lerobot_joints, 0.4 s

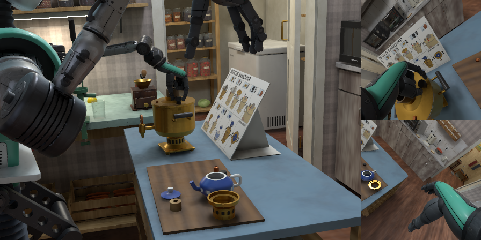R joints 0 82 57 106 89 -104 10, 366 -470 467, 1 0 -100, 100 1 1, 96, tips 15 -12 123, 21 106 124, 4 106 125, -13 107 122, -28 104 102. L joints 79 59 -70 93 65 -63 28, 607 281 219, 1 0 -100, -99 12 -1, 6, tips 0 -32 124, 31 -62 126, 7 -45 69, -10 -42 61, -22 -41 56. Torso joints 263. Base. Camera -4 -1128 546, 39 88 -26, 91 -41 -5
{"right_j1.pos": -0.3, "right_j2.pos": 82.3, "right_j3.pos": 56.8, "right_j4.pos": 106.4, "right_j5.pos": 88.7, "right_j6.pos": -103.9, "right_j7.pos": 10.0, "right_grip.pos": 100, "right_thumb_x.pos": 14.9, "right_thumb_y.pos": -12.0, "right_thumb_z.pos": 123.1, "right_index_x.pos": 21.1, "right_index_y.pos": 105.6, "right_index_z.pos": 124.2, "right_middle_x.pos": 3.9, "right_middle_y.pos": 106.3, "right_middle_z.pos": 125.3, "right_ring_x.pos": -12.6, "right_ring_y.pos": 106.7, "right_ring_z.pos": 121.6, "right_little_x.pos": -28.2, "right_little_y.pos": 104.3, "right_little_z.pos": 102.2, "left_j1.pos": 79.2, "left_j2.pos": 58.6, "left_j3.pos": -69.5, "left_j4.pos": 92.6, "left_j5.pos": 64.7, "left_j6.pos": -62.7, "left_j7.pos": 28.2, "left_grip.pos": 6, "left_thumb_x.pos": -0.4, "left_thumb_y.pos": -32.1, "left_thumb_z.pos": 124.3, "left_index_x.pos": 30.6, "left_index_y.pos": -61.7, "left_index_z.pos": 125.7, "left_middle_x.pos": 6.9, "left_middle_y.pos": -44.6, "left_middle_z.pos": 68.7, "left_ring_x.pos": -10.0, "left_ring_y.pos": -41.8, "left_ring_z.pos": 61.2, "left_little_x.pos": -21.8, "left_little_y.pos": -40.9, "left_little_z.pos": 55.8, "t1.pos": 263.0, "forward.pos": 0.0, "left.pos": 0.0, "turn_left.pos": 0.0}

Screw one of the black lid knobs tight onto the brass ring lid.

{"right_j1.pos": -0.3, "right_j2.pos": 82.4, "right_j3.pos": 56.8, "right_j4.pos": 106.4, "right_j5.pos": 88.7, "right_j6.pos": -103.9, "right_j7.pos": 10.0, "right_grip.pos": 100, "right_thumb_x.pos": 14.9, "right_thumb_y.pos": -12.0, "right_thumb_z.pos": 123.1, "right_index_x.pos": 21.1, "right_index_y.pos": 105.6, "right_index_z.pos": 124.3, "right_middle_x.pos": 3.9, "right_middle_y.pos": 106.3, "right_middle_z.pos": 125.3, "right_ring_x.pos": -12.6, "right_ring_y.pos": 106.7, "right_ring_z.pos": 121.6, "right_little_x.pos": -28.2, "right_little_y.pos": 104.3, "right_little_z.pos": 102.2, "left_j1.pos": 79.2, "left_j2.pos": 58.6, "left_j3.pos": -69.5, "left_j4.pos": 92.6, "left_j5.pos": 64.8, "left_j6.pos": -62.7, "left_j7.pos": 28.2, "left_grip.pos": 13, "left_thumb_x.pos": 15.5, "left_thumb_y.pos": -28.9, "left_thumb_z.pos": 124.1, "left_index_x.pos": 15.4, "left_index_y.pos": -64.3, "left_index_z.pos": 125.3, "left_middle_x.pos": 6.8, "left_middle_y.pos": -44.6, "left_middle_z.pos": 68.0, "left_ring_x.pos": -10.1, "left_ring_y.pos": -41.8, "left_ring_z.pos": 60.8, "left_little_x.pos": -21.5, "left_little_y.pos": -40.9, "left_little_z.pos": 56.0, "t1.pos": 263.1, "forward.pos": 0.0, "left.pos": -0.2, "turn_left.pos": 0.0}
